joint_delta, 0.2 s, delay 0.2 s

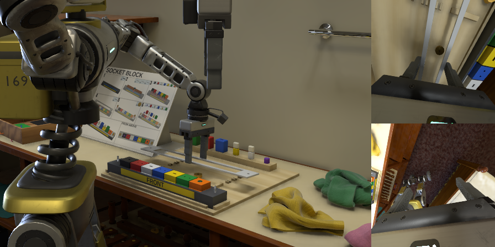R joints -3 114 32 113 -56 104 -145, 313 -345 1229, 0 0 -100, 0 -100 0, 110. L joints 71 87 -105 107 82 -59 -21, 302 432 847, -4 -5 -100, -67 -74 7, 59. Torso joints 474. Base. Camera 273 -1180 1361, 0 97 -24, 100 0 0

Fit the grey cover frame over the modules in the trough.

L469563498698435487634493 B500500500
